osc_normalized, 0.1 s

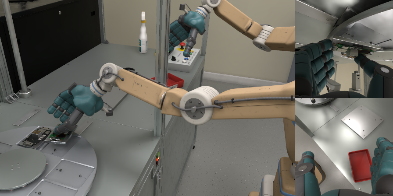R 602 -345 252, 45 52 -73, 72 -69 -4, 156, tips 0 -96 181, 43 93 184, 14 93 184, -14 93 184, -43 93 184. L 883 191 96, 67 33 -67, -50 87 -7, 55, tips 0 42 180, 43 -39 183, 14 -39 183, -14 -39 183, -43 -39 183. Camera 295 903 665, 30 -83 -47, -94 -34 1

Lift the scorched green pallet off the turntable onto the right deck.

[0.000, 0.000, 0.000, 0.000, 0.000, 0.000, -1.00, 0.000, 0.000, 0.000, 0.000, 0.000, 0.000, 0.000, 0.000, 0.000, 0.000, 0.000, 0.000, 0.000, 0.000, 0.000, -0.016, -0.030, 0.007, -0.001, 0.001, -0.055, 0.48, 0.000, 0.000, 0.000, 0.000, 0.000, 0.000, 0.000, 0.000, 0.000, 0.000, 0.000, 0.000, 0.000, 0.000, 0.000]
